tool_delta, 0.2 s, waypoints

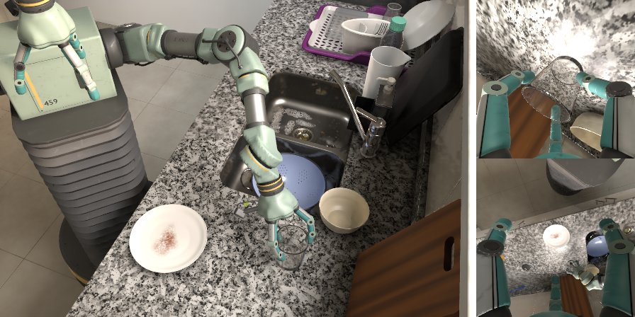R -333 486 628, 0 100 0, 91 0 41, 142, tips 0 -82 147, 71 41 147, -71 41 147. L 130 861 474, 31 83 -46, -47 55 69, 75, tips 0 45 146, 40 -22 146, -41 -23 146. Camera 1826, 1 76 65, 100 -1 0

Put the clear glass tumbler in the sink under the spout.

R501500500500500500500 L490489430489499498484t500482496i472514492m528513493
